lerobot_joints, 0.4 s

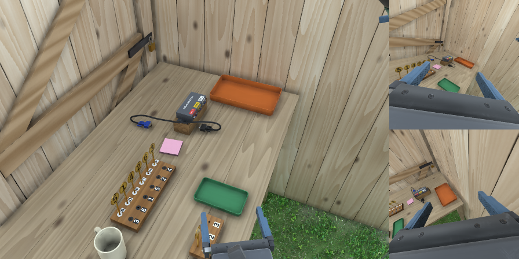R joints 141 -11 68 142 -85 -87 67, 273 -643 490, 74 -45 -50, -52 -85 0, 110. L joints 35 41 -16 130 -88 51 -13, 649 123 332, 34 -94 -7, -94 -34 2, 110. Torso joints 597. Camera 626 506 956, 19 -70 -69, -97 -25 -1
{"right_j1.pos": 140.7, "right_j2.pos": -10.8, "right_j3.pos": 68.2, "right_j4.pos": 142.1, "right_j5.pos": -85.5, "right_j6.pos": -86.8, "right_j7.pos": 66.7, "right_grip.pos": 100, "left_j1.pos": 34.5, "left_j2.pos": 41.3, "left_j3.pos": -15.6, "left_j4.pos": 130.3, "left_j5.pos": -88.1, "left_j6.pos": 50.5, "left_j7.pos": -12.8, "left_grip.pos": 100, "t1.pos": 597.0}

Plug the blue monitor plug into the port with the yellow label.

{"right_j1.pos": 139.0, "right_j2.pos": -12.4, "right_j3.pos": 69.1, "right_j4.pos": 142.2, "right_j5.pos": -84.3, "right_j6.pos": -86.4, "right_j7.pos": 66.5, "right_grip.pos": 64, "left_j1.pos": 34.6, "left_j2.pos": 41.2, "left_j3.pos": -15.6, "left_j4.pos": 130.1, "left_j5.pos": -88.0, "left_j6.pos": 50.5, "left_j7.pos": -12.8, "left_grip.pos": 100, "t1.pos": 596.9}
